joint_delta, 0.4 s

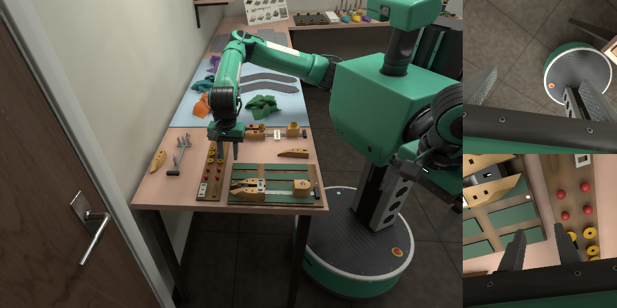R joints 113 23 -106 89 -69 84 6, 612 -70 920, 0 0 -100, 83 -55 0, 38. L joints 149 74 -114 117 120 -112 46, 399 399 1058, 0 0 -100, 0 -100 0, 110. Torso joints 454. Base. Camera 828 599 1492, -25 -74 -63, -93 37 -7

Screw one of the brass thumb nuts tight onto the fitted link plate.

R474553521478468533050500 B500500500
